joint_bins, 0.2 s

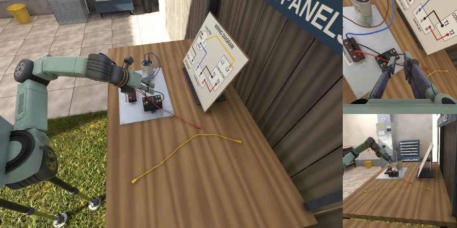R joints -88 101 58 129 98 88 -96, 669 163 1009, 62 21 -76, 66 -66 36, 19. Torso joints 573. Base. Camera 541 -372 1522, 25 57 -79, 91 -41 -1

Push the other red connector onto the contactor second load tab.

154 135 140 117 130 134 59 41 128 128 128 128
